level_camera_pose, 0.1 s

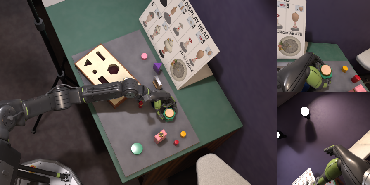R -113 1076 -40, 31 3 95, 92 -28 -28, 96, tips 15 -12 123, 21 106 124, 4 106 125, -13 107 122, -28 104 102. L 180 1436 465, 41 70 -58, -82 0 -57, 30, tips 15 -15 124, 15 -76 126, 7 -43 74, -10 -40 66, -21 -39 60. Base. Camera 1486, 3 93 36, 100 -3 0
R472769240531503595592472472096t500500500i500500500m500500500r500500500l500500500 L545859366541570442418500443030t500500500i500500500m500500500r500500500l500500500 B500500500

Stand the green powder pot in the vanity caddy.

R472769240531503595592472471096 L545859366541570442418500443013t501484497i502515496m500500497r500500497l500500497
